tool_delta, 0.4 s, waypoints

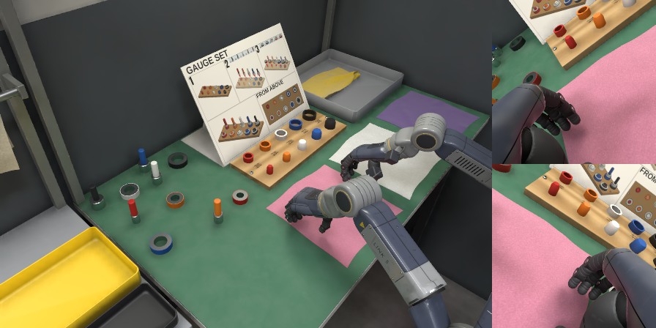R 296 732 780, -10 99 -7, -74 -2 68, 47, tips 15 16 125, 21 78 125, 4 78 125, -13 78 121, -28 80 109. L 159 732 646, 8 99 10, 66 3 -75, 47, tips 15 -15 124, 21 -78 126, 4 -78 125, -12 -78 122, -28 -80 109. Base. Camera 1602, 0 65 76, 100 0 0

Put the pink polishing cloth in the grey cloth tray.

R496501516500500500501t500499500i500501500m500500500l501501501 L501499513500500500500t500500500m500500500l500500500
